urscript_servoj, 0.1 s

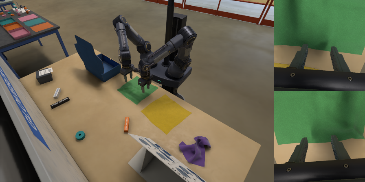R joints -3 32 29 101 -36 66 -37, 430 -77 860, 0 0 -100, 100 -7 0, 48. L joints -14 28 8 101 -26 61 -58, 443 109 859, 1 0 -100, -100 7 -1, 47. Torso joints 389. Base. Camera 1100 639 1675, -52 -49 -70, -64 77 -6
servoj([-0.0447, 0.5646, 0.5085, 1.7585, -0.6241, 1.1518, -0.6480]) # right
rq_move(144) # right
servoj([-0.2408, 0.4949, 0.1345, 1.7567, -0.4545, 1.0635, -1.0192]) # left
rq_move(147) # left
set_torso([0.389])
set_base([0.000, 0.000, 0.0000])

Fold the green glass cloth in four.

servoj([-0.0343, 0.6102, 0.4930, 1.7866, -0.6729, 1.0936, -0.6341]) # right
servoj([-0.2284, 0.5379, 0.1194, 1.7858, -0.4752, 0.9922, -1.0006]) # left
